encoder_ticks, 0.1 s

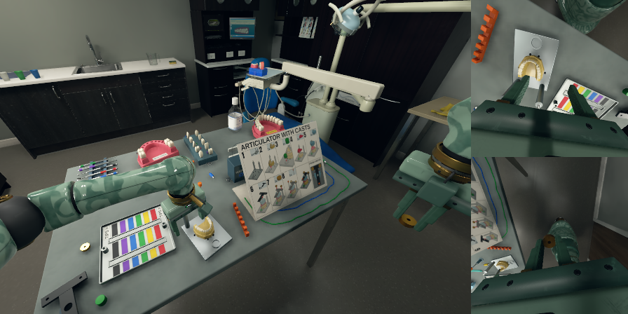R joints 106 71 -91 123 -121 120 -118, 364 -316 310, 0 0 -100, -77 -64 0, 23. L joints 68 35 -80 96 102 -106 -42, 460 167 108, 0 1 -100, -71 71 0, 76. Torso joints 431. Base. Head 3 37. Camera 125 5 623, 80 5 -60, 6 -100 0
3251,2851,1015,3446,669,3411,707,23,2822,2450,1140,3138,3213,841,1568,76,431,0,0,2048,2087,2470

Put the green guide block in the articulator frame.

3251,2851,1015,3447,669,3412,707,15,2796,2558,1140,3255,3208,854,1573,42,431,0,0,2048,2087,2470
